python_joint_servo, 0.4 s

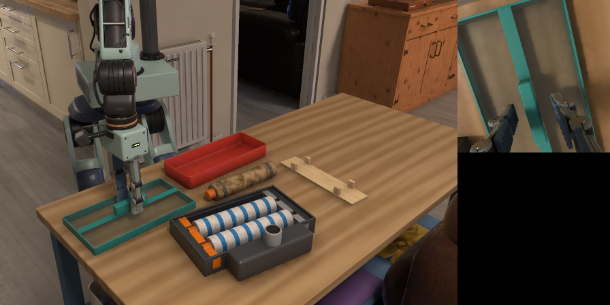R joints 9 40 -6 102 6 38 56, 517 -114 45, 0 0 -100, -96 -27 0, 46. Torso joints 332. Base. Camera 1378 -304 611, -79 40 -46, 44 90 2
arm.servo_j([0.150, 0.702, -0.105, 1.779, 0.108, 0.667, 0.977])
arm.gripper.move(0.046)
torso.move(0.332)
base.move(0.000, 0.000, 0.000)

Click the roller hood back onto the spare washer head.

arm.servo_j([0.150, 0.703, -0.105, 1.780, 0.109, 0.663, 0.977])
arm.gripper.move(0.006)
